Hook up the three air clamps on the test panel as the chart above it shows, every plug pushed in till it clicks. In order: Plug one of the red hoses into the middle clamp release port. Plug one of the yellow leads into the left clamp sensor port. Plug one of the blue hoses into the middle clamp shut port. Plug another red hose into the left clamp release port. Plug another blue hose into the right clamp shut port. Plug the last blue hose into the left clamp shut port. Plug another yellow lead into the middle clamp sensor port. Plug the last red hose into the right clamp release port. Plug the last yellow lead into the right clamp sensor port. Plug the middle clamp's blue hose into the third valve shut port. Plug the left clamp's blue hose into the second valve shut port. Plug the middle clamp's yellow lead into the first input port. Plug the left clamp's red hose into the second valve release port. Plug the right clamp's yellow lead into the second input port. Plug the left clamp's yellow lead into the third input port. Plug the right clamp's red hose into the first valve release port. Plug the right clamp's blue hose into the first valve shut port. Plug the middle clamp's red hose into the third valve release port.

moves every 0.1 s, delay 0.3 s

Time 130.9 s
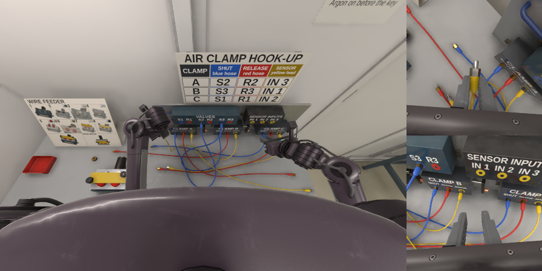C560 R572639323483573566596499526022e596603203 L451644333476593528576500565012e447623244 E500560

L551500486501518500500e495500502
L551500486501518500500e499499505
L549500486501518500500e504499508
L544499488501515500500
L537499490501513499500
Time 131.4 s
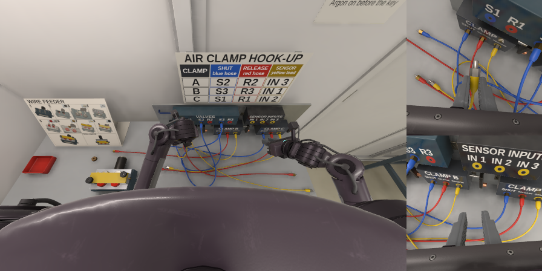C560 R574641323482575563596500528022e598602205 L480644326486592537593500536012e446623241 E500560

L525500493500509499500
L514499495500505500500
L505499497500503500500
hold
hold
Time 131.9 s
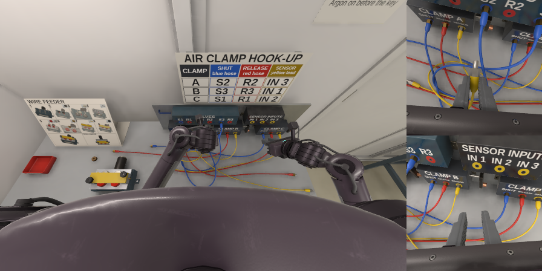C560 R574641323482575563596500528022e598602205 L501644321495591540599500512012e448623246 E500560

hold
L499500499
R498500499 L498500499
R497500499 L497500499
hold
hold
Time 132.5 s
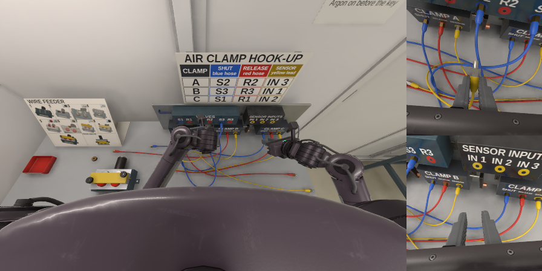C560 R574641323482575563596500528022e598602205 L501645321495591540599500511012e448623246 E500560

hold
hold
hold
hold
B500494500
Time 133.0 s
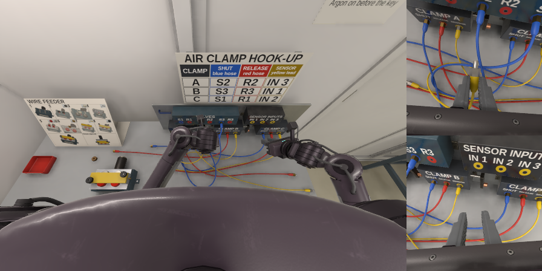C560 R574641323482575563596500528022e598603205 L501645321495591540599500511012e448623246 E500560

B501484500
B502471499
B502461499
B502454499
B502451499
B502452499
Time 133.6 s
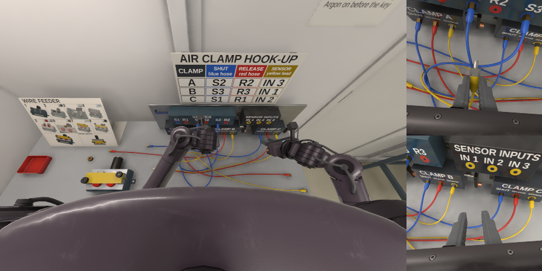C560 R575641323482576563596499528022e599603205 L502645321496591540599500511012e449623246 E500560

R497498498 B502457499
B502464499
B502474499
B501486500
hold
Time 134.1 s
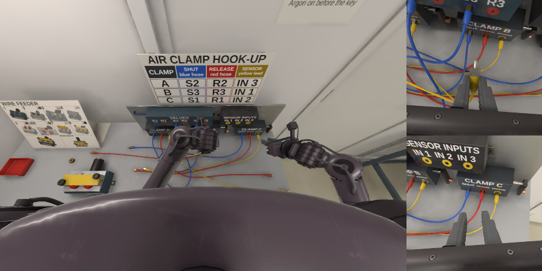C560 R573641323482575563596500528022e594603205 L500645321495591540599501511012e444623245 E500560

hold
hold
hold
hold
hold
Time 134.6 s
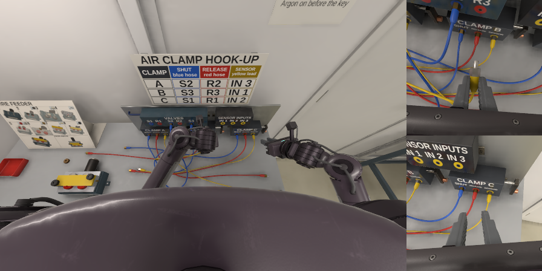C560 R573641323482575563596500528022e598603205 L500645321495591540599500511012e448623245 E500560

hold
hold
hold
hold
hold
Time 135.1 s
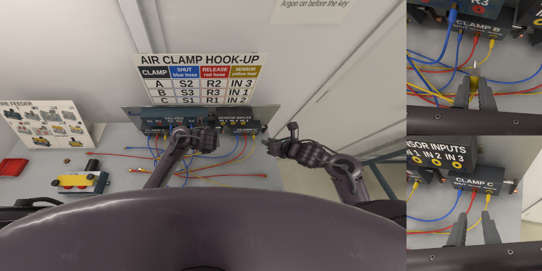C560 R574641323482575563596500528022e598603205 L500645321495591540599500511012e448623245 E500560

hold
R500500498500502500500 L501499500502500499500
R500501497499504500500 L503500502504500497500
R499504495498508500500 L509501506506501494500
R500506493498511500500 L517502510507503492500
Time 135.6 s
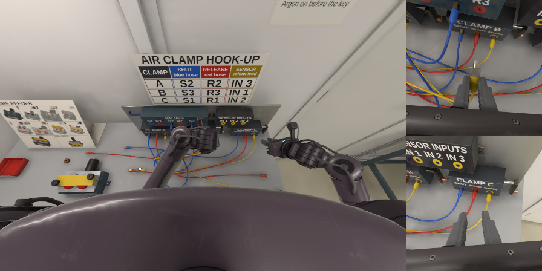C560 R574641323482575563596500527022e598603205 L501645321495591540599500511012e448623246 E500560

R501508492497515500500 L526505515505504492500
R501509491497517500500 L533506520502505492500
R502509490497518500500 L537506522498505494500
R503509489496518499500 L537505522493505497500e531489527
R502509488496519500500 L532504521490504500500
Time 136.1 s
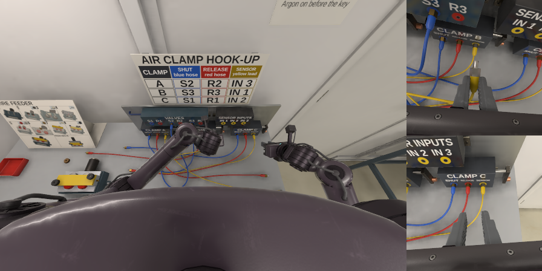C560 R575645319497579562600501504022e591604200 L513647328509586549599487505012e436616267 E500560

R502510489497519500500 L524505520490503502500
R502510489497518500500 L514507517492503502500
R502510489497518501500 L506506515494502502500
R502510490497518502500 L501505511496501502500
R502510490497518502500 L499502506498500501500
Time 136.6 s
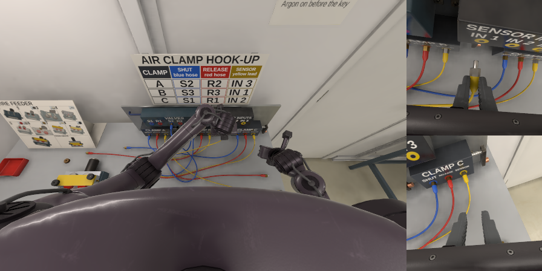C560 R576651314515583554596501472022e590603197 L527651339511593536599487501012e451612276 E500560

R502510489497519502500 L498500502
R503510489497519502500 L499499499
R502510490497518502500
R501510490497518502500
R501510490497518502500
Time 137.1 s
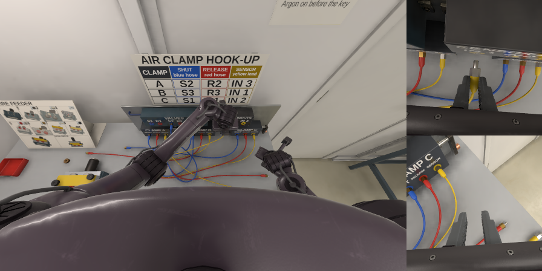C560 R578657309529586541581501441022e605598207 L528653344510595530599490501012e457608280 E500560

R501510490498518502500
R501510490498518503500
R502510490498518503500
R501510490498519504500
R502509491499518504500
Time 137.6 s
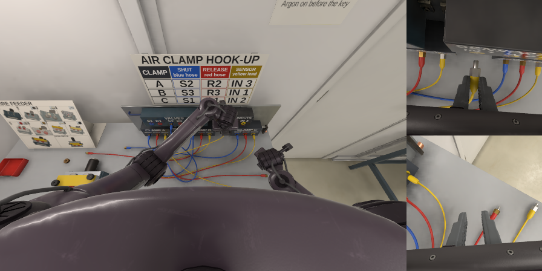C560 R579663304537589525556501417022e608599217 L528653343510595530599490501012e457608280 E500560

R502509491499518503500
R502510491499518503500
R502511492499517503500
R502512491499517503500
R502516491500515503500
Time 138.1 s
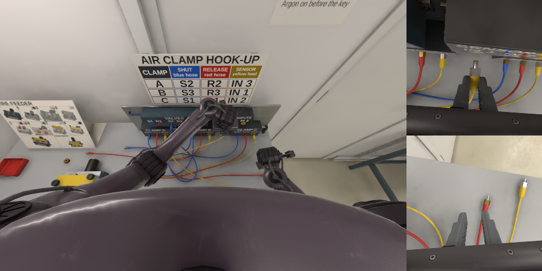C560 R581669299536593510523501403022e602605217 L528653343510595530599490501012e457608280 E500560

R502520491500512503500
R502521492500509502500
R501521494500507501500
R501516496500505500500
R501509497500503500500
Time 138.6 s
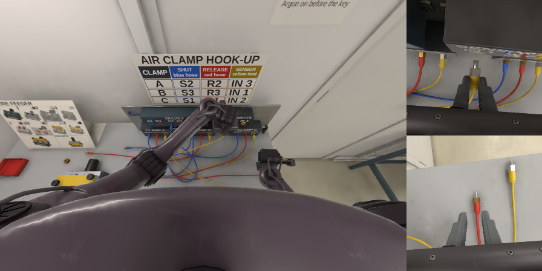C560 R582679294531595498494500400022e590612213 L528653343510595530599490500012e457608280 E500560

R500503498
hold
R499499499
hold
L499499500
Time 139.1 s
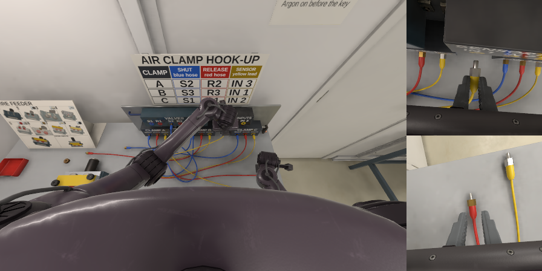C560 R583684293531595496489500401022e586613212 L528653343510595530599490501012e457608280 E500560

L499499502499500500500
L499498505498500500500
L499498507498500500500
L499499507
L499498507
L499497507
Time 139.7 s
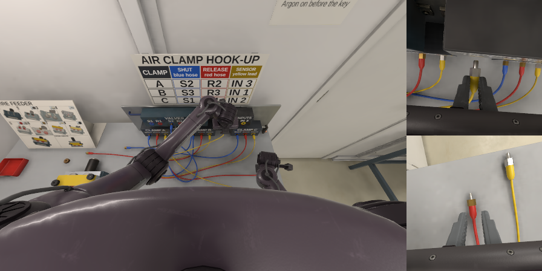C560 R583684293531595496489500401022e586613212 L528653345509595528600490501012e458607281 E500560

L499497508
L499497509
L499497511
L499497512
hold
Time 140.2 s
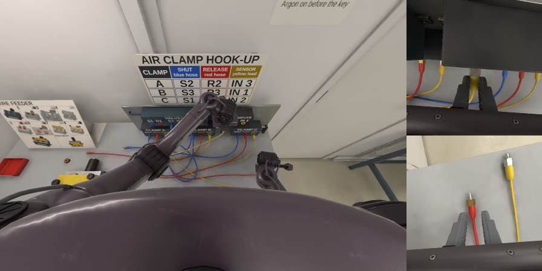C560 R583684294531595497489500401022e586613213 L528653349509596527600490500012e460605284 E500560

hold
L499497505
L499498502
L499498500
L499499498
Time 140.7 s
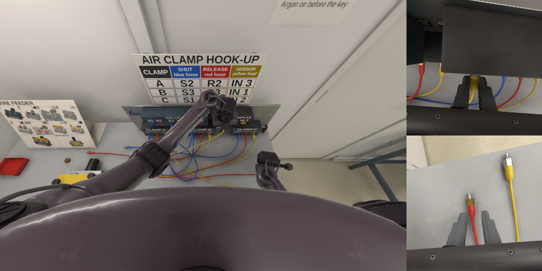C560 R583684294531595497489500401022e586614214 L528653351509596526600490500012e460603286 E500560

L499499497
hold
hold
R502505499501498500500 L499498499
R504512500501496500500
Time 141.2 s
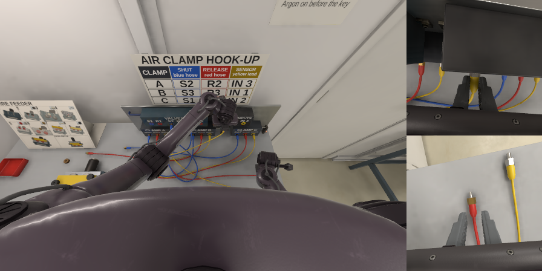C560 R583684293531595496489500401022e586613212 L528653349509596528600490501012e459605283 E500560

R503518500500497500500
R502519500500498500500
R501514500
R499507500 L499498499
R499503500
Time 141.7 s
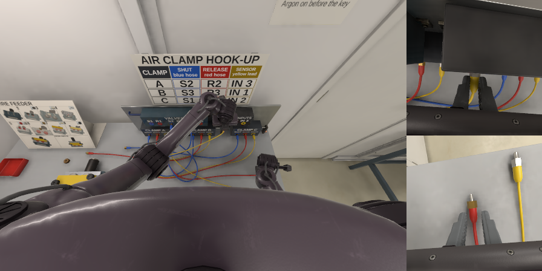C560 R585691294531595498493500400022e581615211 L528653349509596528600490501012e459605283 E500560

hold
hold
R499500499500500500477 L499498499500500500510
hold
hold
hold
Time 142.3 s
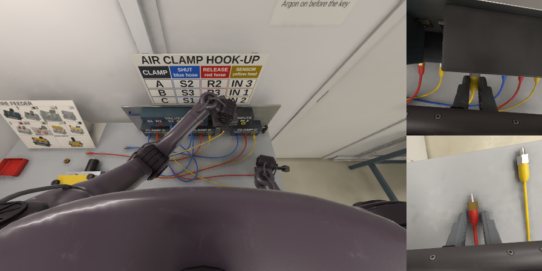C560 R585694294531595498494500400022e578616211 L528653349509596528600490501012e459605284 E500560

hold
R500500499
hold
hold
L499500499
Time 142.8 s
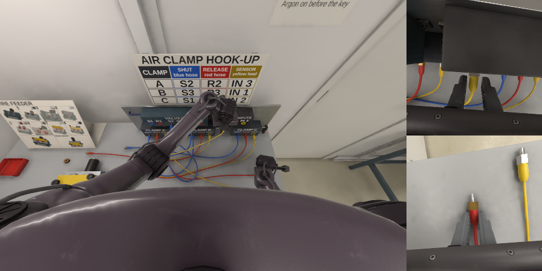C560 R585694294531595498494500400012e578616212 L528652349509596527600490501022e459604284 E500560

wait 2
R499496499 L498495498502500499500
R499490499501499500500 L496491497503499498500
R498481499501498500500 L490488493504497498500
R495473499500496500500 L481486488505495497500
R489467501499493500500 L469488484506492497500
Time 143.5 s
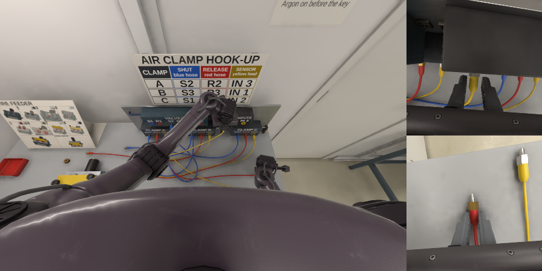C560 R585693294531595498494500400012e578616211 L528652349510595529599490501022e458605283 E500560

R482462504500490500500 L459492481506488497500
R474459508500486500500e532489515 L453496479505486497500e473523459
R469458510499484500500e528491520 L450498477504485498500
R467458510500483500500e522493524 L448499477504485499500
R466458510500483500500e514497525 L448499478503485500500
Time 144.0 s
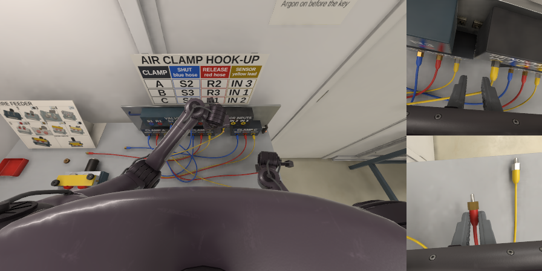C560 R580678295531595502505501400012e590611212 L515646343510591539598484512022e450614271 E500560

R465458510500483500500 L447500477501485500500
R465459511500483500500 L448501477500485500500
R463463512499483500500 L448500477500485501500
R460469512499483501500 L448500477499485501500
R456478514500482501500 L447501477499484501500
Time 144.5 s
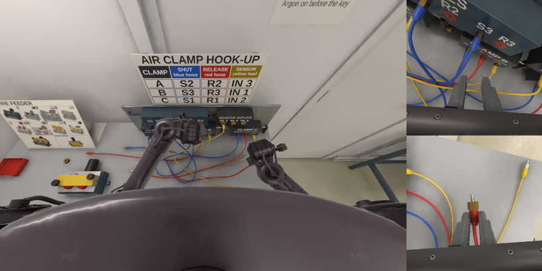C560 R563655301529595512536501407012e602607225 L488645331501589546591480537022e435622249 E500560

R453487516500482500500 L448501477499485502500e492496465
R450494518500482500500 L448501477498485502500
R448498519500482501500 L449502477496485501500
R448500518500482501500 L450503478494485501500
R448500517500482501500 L450505478494485501500e528498477
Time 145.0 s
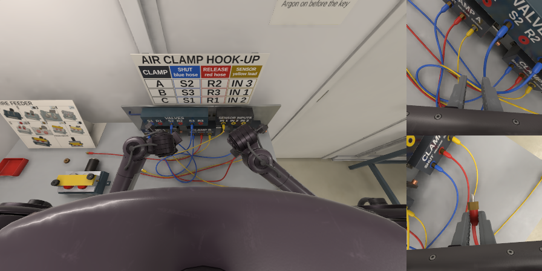C560 R538640310523595521568500426012e590615246 L457645318485589543575482564022e428620224 E500560

R448500518500482501500 L453507478494485501500e525498484
R449501518500481501500 L458509480494487501500
R449503518500481501500 L467515485494489501500
R449504519500482501500 L477521489496492501500
R450504519500482501500 L487527493497495500500
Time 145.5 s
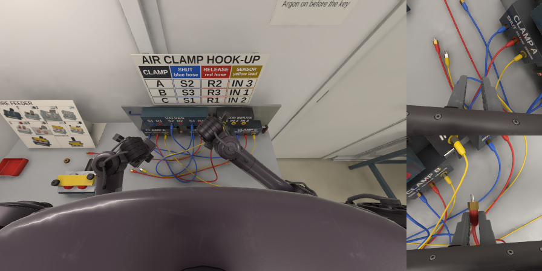C560 R512640320516595526587499451012e574619257 L433648307475592529556489582022e439619212 E500560

R452504518501482501500 L494531496498497500500
R458507517501484500500 L497532497498498500500
R466510517500487500500 L497532497498498499500
R477512516500492501500 L498532497498498499500
R489510511500496502500 L499530497499498500500
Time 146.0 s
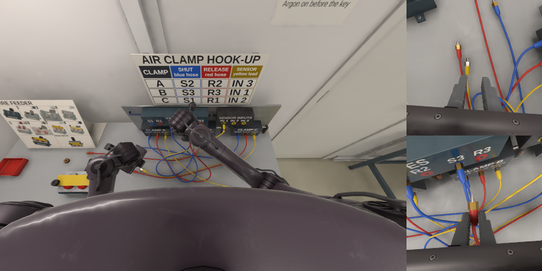C560 R485642330506595530599499484012e553617265 L421661302471594518545496589022e429617209 E500560

R498505504 L500518498
hold
L502499498500500499500
hold
hold
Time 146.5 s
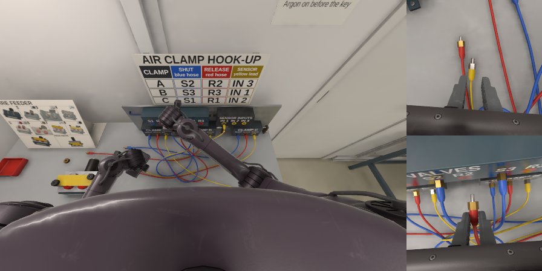C560 R473647337501595530600500498012e545615268 L420677301471595514542499591022e409610213 E500560

R501500500
hold
R502499500
R503499499 L502499499
R503500499 L503499499
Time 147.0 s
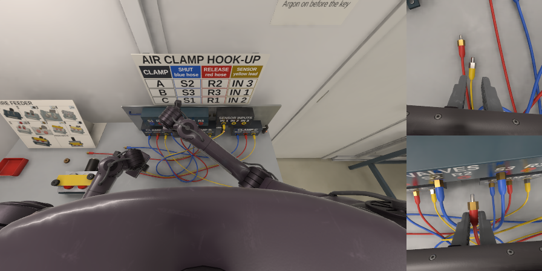C560 R473648338501595530600500498012e545615268 L420677301472595514542499591022e410610212 E500560

hold
hold
hold
hold
hold
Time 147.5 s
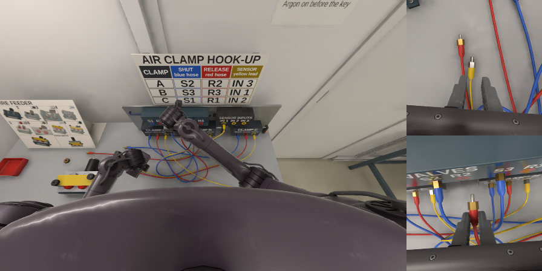C560 R474648338501595530600500498012e545615268 L420677301472595514542499591022e410610213 E500560

L501499499
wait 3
Re499497506
hold
hold
Re496495506
L501499499
hold
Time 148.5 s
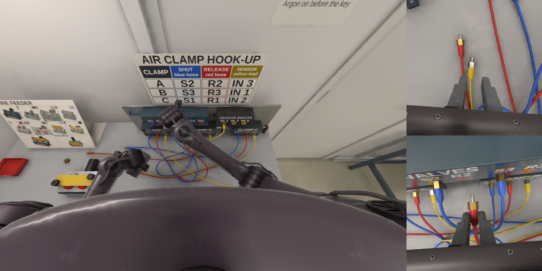C560 R474648338500595530600500498012e545614269 L420676301472595514542499591022e410610213 E500560

hold
hold
R503499499 L503499499 B500501500
R506499499 L506499499 B500504500
R509499499 L508499499 B500508500
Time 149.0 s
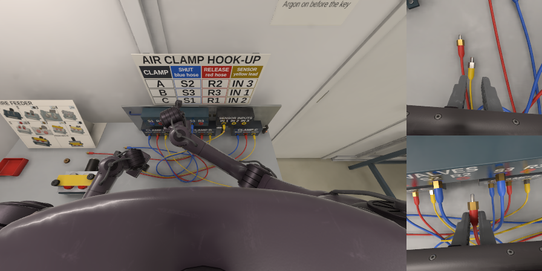C560 R474648338501595530600500498012e544614271 L420677301472595514542499591022e410610213 E500560

R510499499 L510500499 B500510500
R511499498 L512500499 B500512500
R513499498 L513499499 B500514500
R515499499 L514499499 B500514500
R514500499 L514499499 B500512500
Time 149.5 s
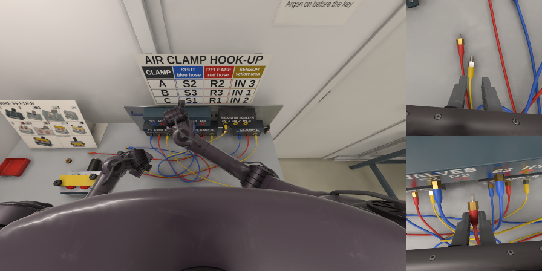C560 R477648338501595530600500498012e547614270 L423677301472595514541499591022e410611213 E500560

R513500499 L512499499 B500510500
R511499499 L510499499 B500508500
R507499499 L507499499 B500506500
hold
hold
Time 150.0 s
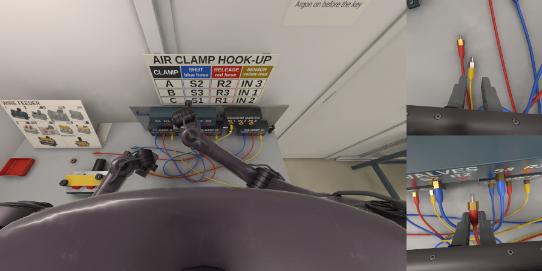C560 R484648338501595530600500498012e552616268 L430677301472595514542499591022e411611215 E500560

hold
hold
R500502501
R497504503500499500500
R495508506
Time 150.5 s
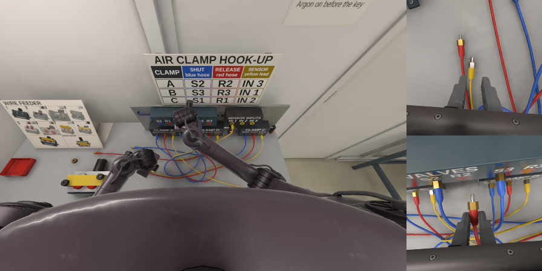C560 R485648338501595530600500498012e552616268 L431677301472595514542499591022e410612216 E500560

R494510508500499500500
R496508506500498500500
R498505504
R500502501
hold
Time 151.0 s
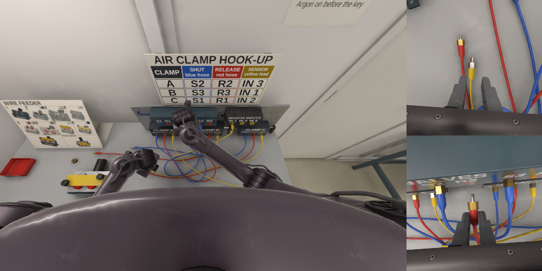C560 R483652341501595530600500499012e549616268 L431677301472595514542499591022e410612216 E500560

hold
hold
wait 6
R500499502
R500499505
R500499507
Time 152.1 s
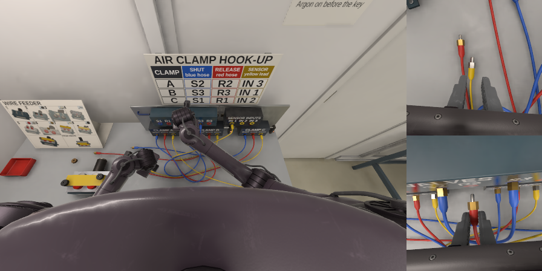C560 R482653342500595530600500500012e547616267 L431677301472595514542499591022e410612216 E500560

R501499507
R501498507
R501499506
R501498508501500501500
R501498510e500499502
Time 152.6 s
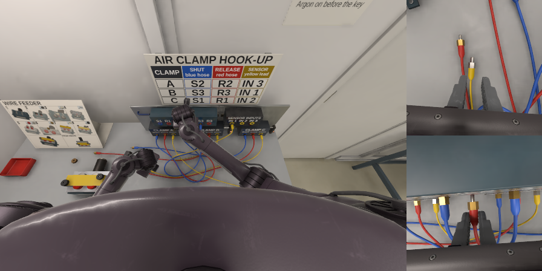C560 R482653345500596530600500500012e545615268 L431677301472595514542499591022e410612216 E500560

R501497510
R501497511
hold
hold
R501498504
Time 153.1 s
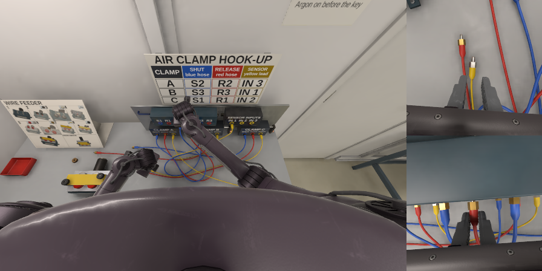C560 R482653349500596528600500501012e544615270 L431677302472595514542499591022e410612217 E500560

R501498502
R501499499
R501499497
R501499496
hold
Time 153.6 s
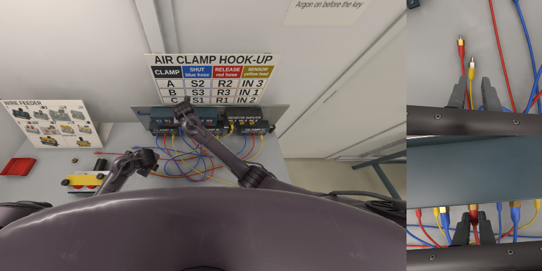C560 R482653349500596529600500500012e544615270 L431677302472595514542499591022e411612217 E500560

hold
R501499498
R501499499500500500510
hold
hold
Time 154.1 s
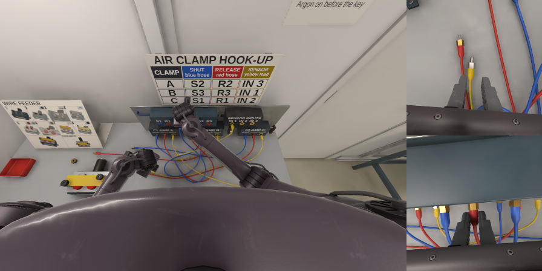C560 R482653347499595530600501500012e546615268 L431677301472595514542499591022e410611215 E500560

hold
hold
hold
hold
hold
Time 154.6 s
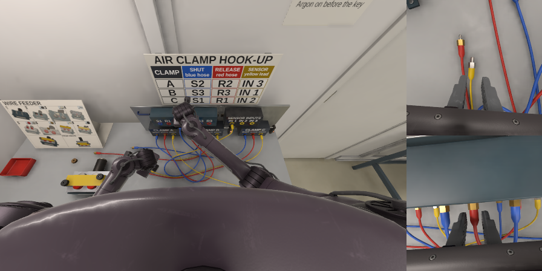C560 R482653348499595530600500500022e545615269 L431677301472595514542499591022e410612216 E500560

L496503501500500500490
L491508504
L484513507500499500500
L480517508499499500500
L478519508
L481518508
L487517505
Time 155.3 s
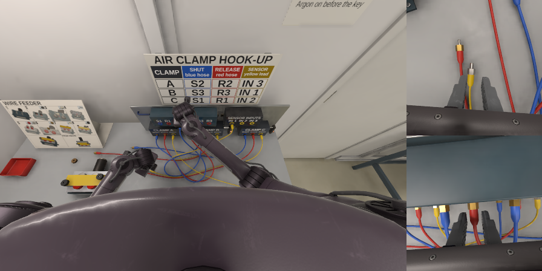C560 R482653348499595530600500500022e545615269 L427680303472595514541499591022e408611218 E500560

L494516502500500500512
L498513500
L500508499
L500504497
L500501495
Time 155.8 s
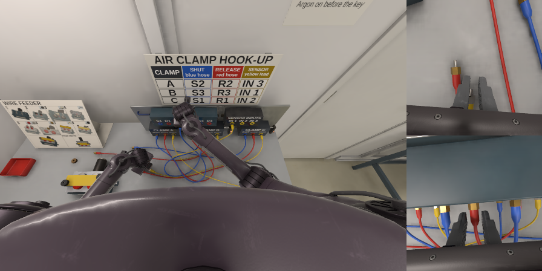C560 R482653348499595530600500500022e546615268 L418691307472595512541500591012e403609223 E500560

hold
hold
hold
hold
L503499498500499501500
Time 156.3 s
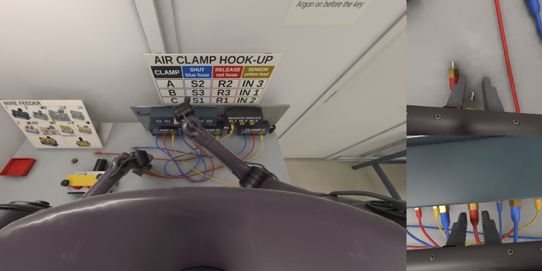C560 R482653348499595530600500500022e545615269 L418693306472595513541500591024e402608223 E500560

L506499496500498501500
L510499495
L513499493500499500500
L515499493
L516499493
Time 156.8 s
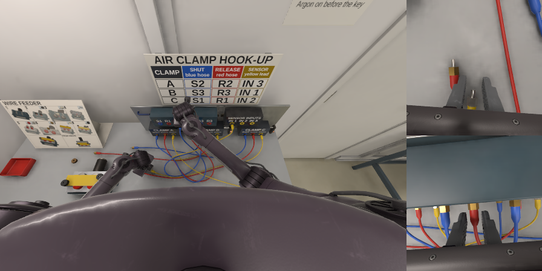C560 R482653348499595530600500500022e545615268 L419693305471595512539500592024e402608223 E500560

L515499494
L514499494
L511500495
L507500496
hold
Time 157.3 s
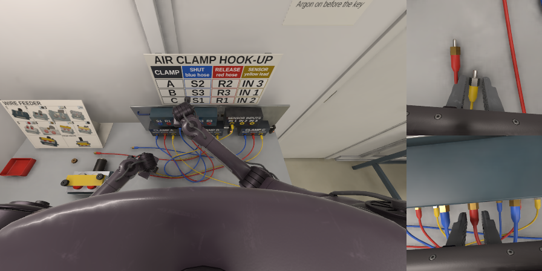C560 R482653348499595530600500500022e545615269 L426693302471595512538500592024e402609223 E500560

hold
L501499499500500500476
hold
hold
hold
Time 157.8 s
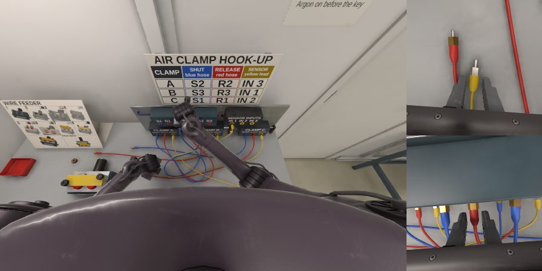C560 R482653348499595530600500500022e545615269 L429693301471595512538500592024e402609223 E500560

hold
hold
hold
hold
hold
